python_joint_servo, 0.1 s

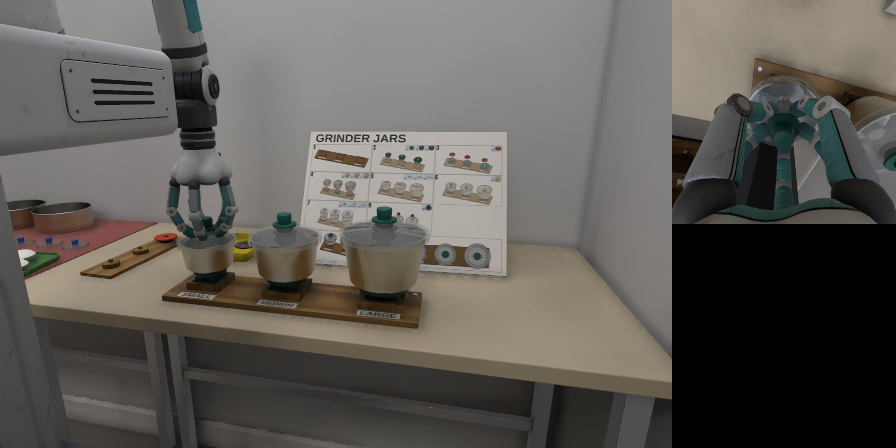R joints -7 38 127 0 15 137, 450 48 122, 0 0 -100, -64 -77 0, 34, tips 0 -25 146, 23 -7 146, 14 20 146, -15 21 146, -25 -7 146. Torso joints 833. Base. Camera -237 -368 346, 93 23 -27, 24 -97 -1
arm.servo_j([-0.118, 0.667, 2.210, 0.005, 0.264, 2.383])
arm.gripper.move(0.034)
arm.move_thumb(0.000, -0.025, 0.146)
arm.move_index(0.023, -0.007, 0.146)
arm.move_middle(0.014, 0.020, 0.146)
arm.move_ring(-0.015, 0.021, 0.146)
arm.move_little(-0.025, -0.007, 0.146)
torso.move(0.833)
base.move(0.000, 0.000, 0.000)

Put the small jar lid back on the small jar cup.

arm.servo_j([-0.117, 0.669, 2.212, 0.007, 0.260, 2.380])
arm.gripper.move(0.019)
arm.move_thumb(0.000, 0.002, 0.130)
arm.move_index(-0.010, 0.003, 0.123)
arm.move_middle(-0.006, -0.009, 0.123)
arm.move_ring(0.006, -0.008, 0.123)
arm.move_little(0.008, 0.002, 0.124)
